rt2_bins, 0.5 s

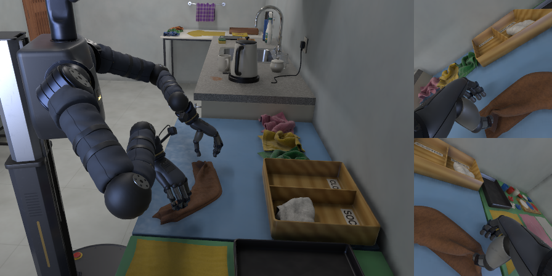R 336 -248 64, 5 4 -100, 62 -79 0, 44, tips 15 17 124, 21 76 125, 4 77 125, -12 77 121, -27 79 109. L 487 0 73, -1 -7 -100, -98 18 0, 44, tips 15 -17 124, 21 -76 125, 4 -76 125, -13 -77 121, -28 -79 109. Base. Camera 231 -1079 670, 21 88 -43, 98 -22 2

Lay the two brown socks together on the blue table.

0 128 128 128 128 128 128 138 128 128 128 128 128 128 128 128 128 128 128 128 128 128 128 128 128 128 128 128 128 137 128 128 128 128 128 128 128 128 128 128 128 128 128 128 128 119 128 120
